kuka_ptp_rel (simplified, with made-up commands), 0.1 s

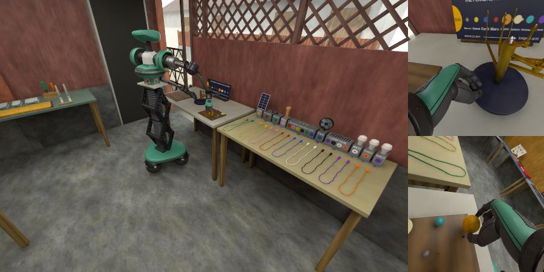R joints 38 87 -89 85 -112 71 -24, 167 -620 870, 0 0 -100, -80 -60 0, 29, tips 15 17 124, 15 78 125, 6 43 64, -9 42 57, -21 41 51. L joints 36 -6 -81 55 -10 -45 118, 449 -195 841, 12 -51 -85, -97 -25 1, 6, tips 15 -37 124, 24 -57 125, 6 -57 125, -10 -40 66, -21 -39 60. Torso joints 430. Base. Camera -1267 -1608 1659, 68 51 -53, 59 -80 -1

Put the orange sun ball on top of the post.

R: PTP_REL {A1 0.28, A2 1.15, A3 0.40, A4 1.26, A5 0.04, A6 0.67, A7 -0.15}
R: GRIP(33.1)
R: SET_thumb({thumb_x 0.0, thumb_y -1.7, thumb_z 0.0})
R: SET_index({index_x 0.0, index_y 1.4, index_z 0.0})
R: SET_middle({middle_x 0.0, middle_y 0.0, middle_z 1.9})
R: SET_ring({ring_x -0.5, ring_y -0.5, ring_z 2.0})
L: GRIP(15.4)
